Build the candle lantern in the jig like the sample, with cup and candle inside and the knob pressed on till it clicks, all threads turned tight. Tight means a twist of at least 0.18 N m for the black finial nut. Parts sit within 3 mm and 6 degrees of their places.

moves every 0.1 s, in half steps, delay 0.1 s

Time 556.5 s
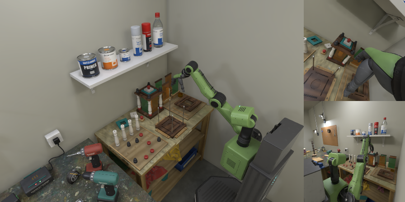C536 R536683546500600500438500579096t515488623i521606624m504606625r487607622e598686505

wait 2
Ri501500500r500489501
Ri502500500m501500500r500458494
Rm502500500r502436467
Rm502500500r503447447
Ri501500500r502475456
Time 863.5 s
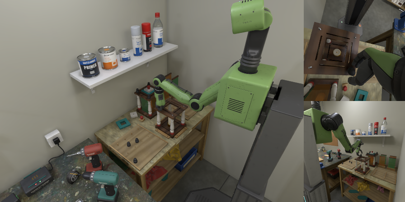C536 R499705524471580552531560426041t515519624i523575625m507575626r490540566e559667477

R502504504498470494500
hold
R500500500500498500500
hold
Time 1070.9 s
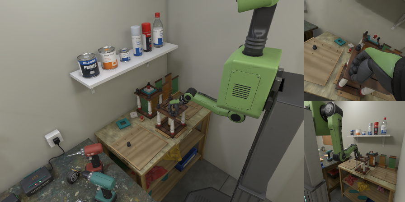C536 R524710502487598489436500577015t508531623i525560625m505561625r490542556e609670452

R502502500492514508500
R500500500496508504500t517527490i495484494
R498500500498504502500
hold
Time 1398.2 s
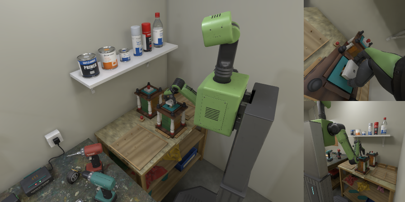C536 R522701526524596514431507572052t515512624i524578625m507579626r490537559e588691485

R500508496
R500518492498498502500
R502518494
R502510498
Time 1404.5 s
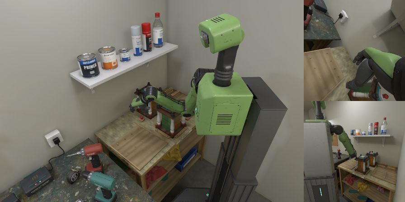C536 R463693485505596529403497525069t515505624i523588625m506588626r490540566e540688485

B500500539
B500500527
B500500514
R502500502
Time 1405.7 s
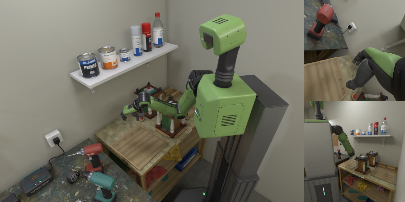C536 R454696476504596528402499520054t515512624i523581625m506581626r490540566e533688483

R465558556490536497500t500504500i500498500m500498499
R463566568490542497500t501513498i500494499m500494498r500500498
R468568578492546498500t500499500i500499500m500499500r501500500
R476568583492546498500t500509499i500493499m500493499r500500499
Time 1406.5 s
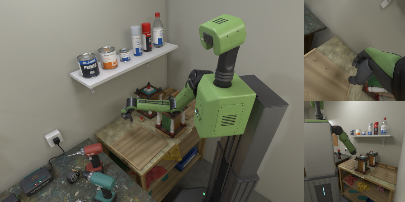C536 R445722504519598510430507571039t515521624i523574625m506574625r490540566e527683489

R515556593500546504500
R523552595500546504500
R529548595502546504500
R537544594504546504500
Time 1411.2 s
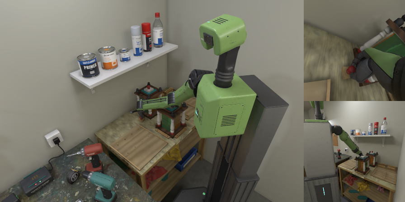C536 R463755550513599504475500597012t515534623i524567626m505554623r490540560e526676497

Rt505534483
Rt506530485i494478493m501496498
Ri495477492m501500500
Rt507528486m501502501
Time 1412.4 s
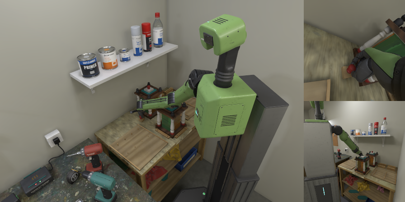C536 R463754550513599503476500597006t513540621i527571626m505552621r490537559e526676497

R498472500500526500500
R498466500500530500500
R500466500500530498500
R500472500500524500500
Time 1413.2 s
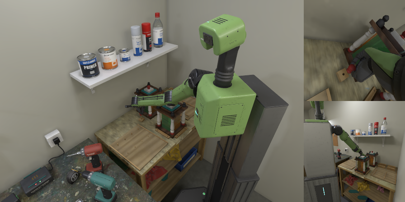C536 R463745550514599499507500600006t513540621i527571626m505552621r490537559e520673498

hold
R487496485498492500500
R470490467498482502500
R451482442496472504500
R438476425494464506500
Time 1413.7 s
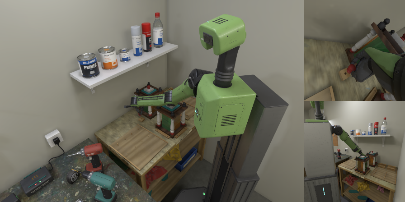C536 R460744547513599499501501600006t513540621i527571626m505552621r490537559e521674497

R436470413494458506500
R439468405496454506500
R447466401496454506500
R453464396496456506500
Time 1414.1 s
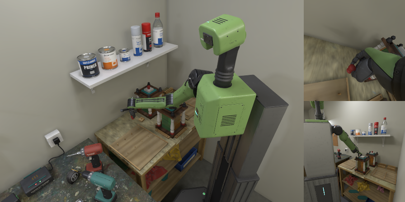C536 R447738530509600499472503596006t513540621i527571626m505552621r490537559e523678494

R463462394496456506500
R470460389498456506500
R480456389498456506500
R488454388498456506500
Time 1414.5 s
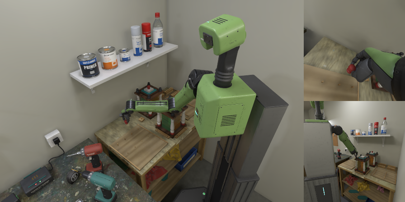C536 R438728505504600500439503579006t513540621i527571626m505552621r490537559e527683487

R497452390500458506500
R503448392500458508500
R513444395502458510500
R521440397502458510500
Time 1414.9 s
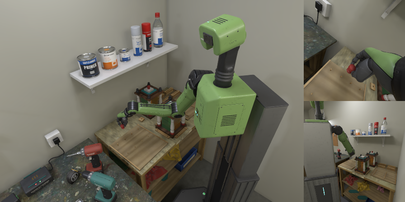C536 R438717482499600501418498557006t513540621i527571626m505552621r490537559e531688481

R529436402503460512500
R533432406505462512500
R540430416505464514500
R542432424505466514500
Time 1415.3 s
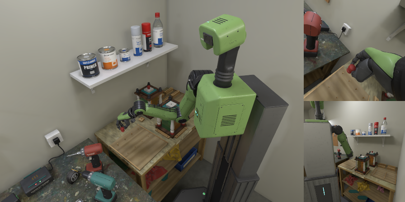C536 R443705465490599503406490534006t513540621i527571626m505552621r490537559e535691475

R537444442505472512500
R528460461504482508500
R513480479502490504500
R504496492
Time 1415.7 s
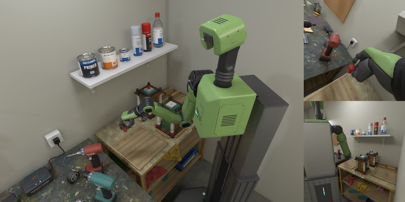C536 R451692453480598504403480513006t513540621i527571626m505552621r490537559e539694468

hold
hold
hold
B500500494
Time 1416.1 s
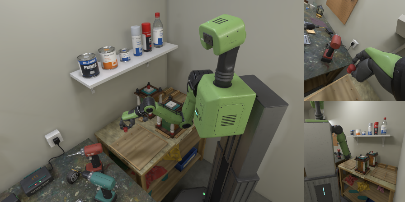C536 R451692452480598504403480512006t513540621i527571626m505552621r490537559e539694468

B500500484
B500500471
R502500502 B500500460
B500500450
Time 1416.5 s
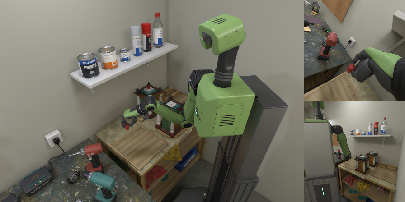C536 R453692459481598505404480518006t513540621i527571626m505552621r490537559e542694469

R502500502 B500500441
B500500434
B500500427
B500500423
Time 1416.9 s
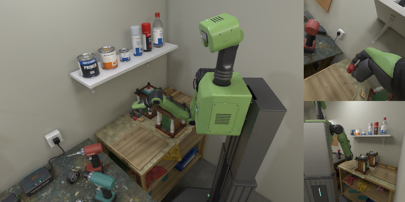C536 R465692480482598509408480535006t513540621i527571626m505552621r490537559e553694474

B500500420
B500500419
R500498500500502500500 B500500419
B500500422
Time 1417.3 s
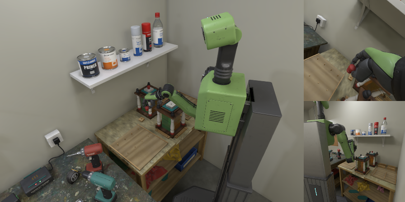C536 R488692506485598513421480558006t513540621i527571626m505552621r490537559e573694477

B500500426
R500500500 B500500432
B500500440
B500500449
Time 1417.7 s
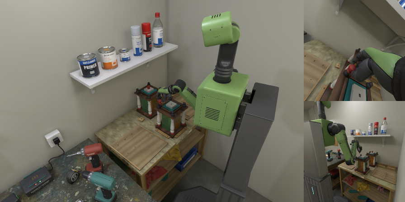C536 R507692520487598515433480571006t513540621i527571626m505552621r490537559e584694476

B500500459
B500500470
R498500498 B500500482
R498500498500500500500
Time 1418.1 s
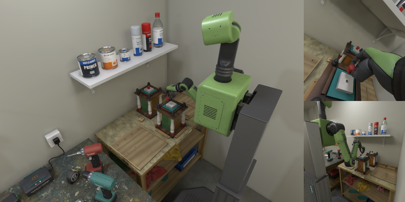C536 R520692526489598517441480578006t513540621i527571626m505552621r490537559e593694474

hold
R498500500
hold
hold
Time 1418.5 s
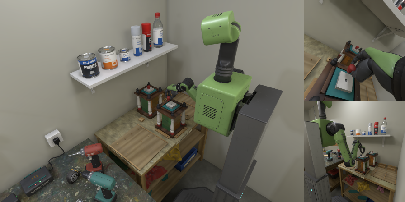C536 R521692526489598517442480579006t513540621i527571626m505552621r490537559e594694474

R502500500
R508506498500502498500
R516512497498504498500
R522516495496504496500
R522516495496504496500
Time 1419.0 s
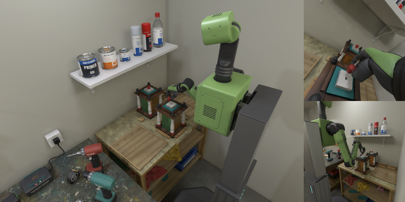C536 R522694526490598516442481580006t513540621i527571626m505552621r490537559e595694474

R514512497
hold
R500500500
hold
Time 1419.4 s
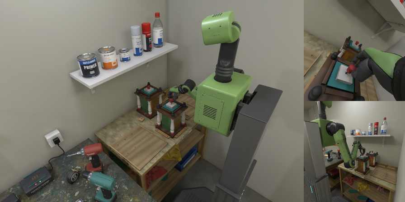C536 R525696525492599515444483581006t513540621i527571626m505552621r490537559e599694473

hold
R500502500
R500506498498502500500
R500508498
R500506498
R500504500
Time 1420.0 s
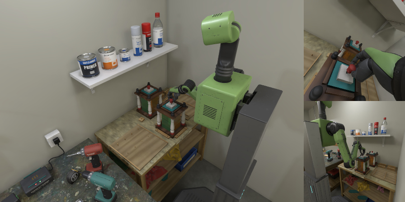C536 R525697525492599514444484582006t513540621i527571626m505552621r490537559e599694473

hold
hold
hold
R500500498
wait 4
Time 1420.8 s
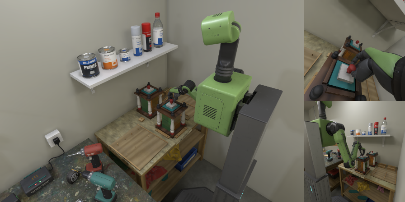C536 R526698525492599514444484581006t513540621i527571626m505552621r490537559e599694473

R500502498
hold
R500502498500500500500
R500500500
hold
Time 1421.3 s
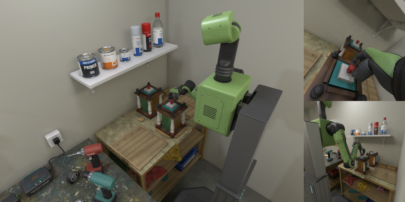C536 R526698525492599513444484581006t513540621i527571626m505552621r490537559e599694472

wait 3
R500502500
R500506500e498506500
R500506500
hold
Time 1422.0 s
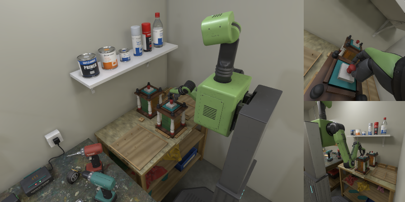C536 R526699525492599514444484581006t513541621i527571626m505552621r490537559e600694472

hold
hold
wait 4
R500498500
R500496500
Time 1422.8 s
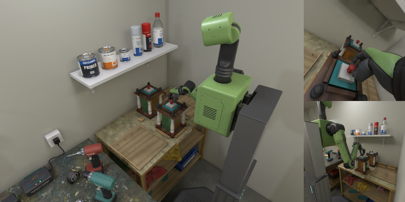C536 R526699525492599514444484581006t513541621i527571626m505552621r490537559e599695473

R498496502
hold
hold
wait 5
R500504500e496506502
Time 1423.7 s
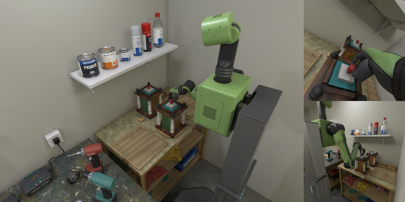C536 R525698525492599514444484582006t513541621i527571626m505552621r490537559e599695473

R500508500e496510502
Re498506502
R500500500500500500500
hold
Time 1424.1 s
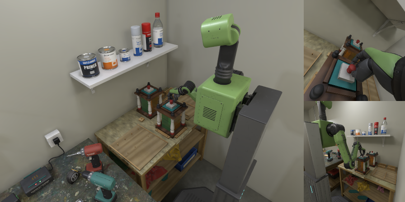C536 R526699525492599514444484582006t513541621i527571626m505552621r490537559e599696473

hold
hold
R500506500e498506500
R500512500e498512500
R500512500e498512500
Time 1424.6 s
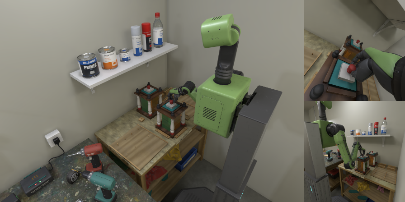C536 R526700525492599514444484582006t513541621i527571626m505552621r490537559e599696473

hold
hold
hold
R500506500
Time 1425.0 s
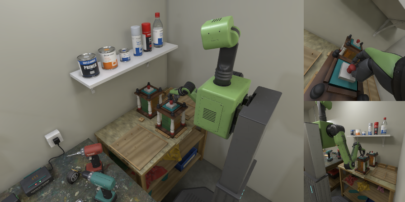C536 R526700525492599514444484582006t513541621i527571626m505552621r490537559e599698473

R500512500e500508500
R500516502e498512500
R500516502
hold
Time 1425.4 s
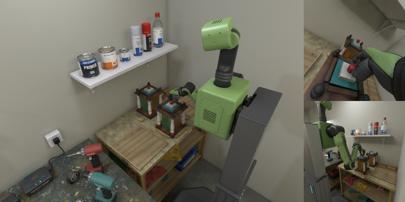C536 R526701525491599515444483581006t513542620i527572626m505552621r490537559e598699473

hold
hold
R500520502e500508498
R500522502e500510498
R500522502
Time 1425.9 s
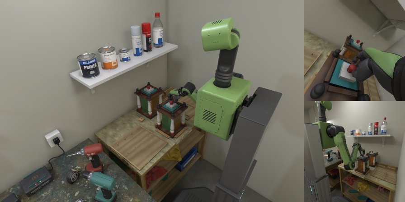C536 R525701525491598515444483581005t513542620i527572626m505552621r490537559e599700474

hold
hold
R500516504
R500508504e500490498
R498498504i495478494e500480496
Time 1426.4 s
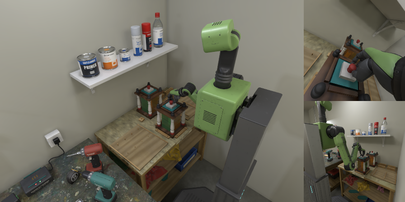C536 R526701525491598515445482581005t513542620i527572626m505553622r490537559e599701474

R498496504e500480496
R500498502
hold
hold
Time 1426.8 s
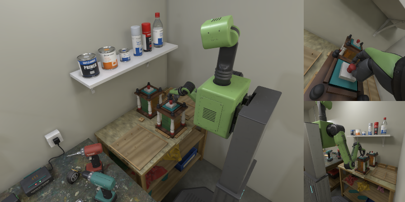C536 R525700525492599514444484582005t513543620i528573626m506553622r490537559e599698473

hold
R500496500
R502494498
hold
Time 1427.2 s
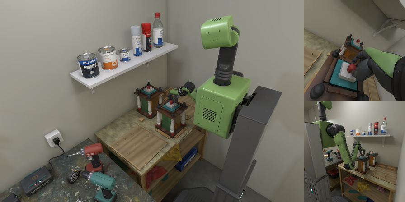C536 R526700525492599514444484582005t514543620i528573627m506553622r490537559e599698473

hold
hold
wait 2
R500502498500500502500
R502504498502500506500
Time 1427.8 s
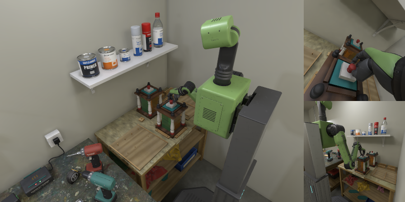C536 R526700525492599514444484582005t514543620i528573627m506553622r490537559e599698473

R504506498504500508500
R504506498504498506500
hold
hold
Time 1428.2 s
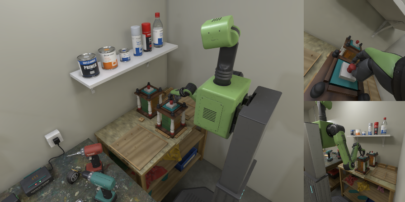C536 R526701525488598516445480581005t514543620i528573627m506553622r490537559e603697472

hold
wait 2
Rt500486501i502512500m501510500
Rt499478501i503517500
Rt499477501i503519500m502511501
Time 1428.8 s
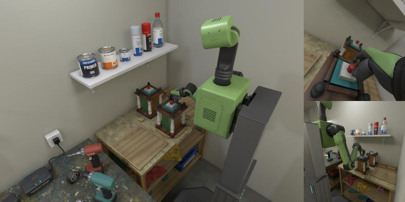C536 R526701525488598516445480581012t514540620i529577627m506557622r490537559e603697472

Rt498485500i502510499m502513502
Rt499498500i499497500m501514502
Rt500505500i499492500m501514501
Rt500502502i495494500m499516501
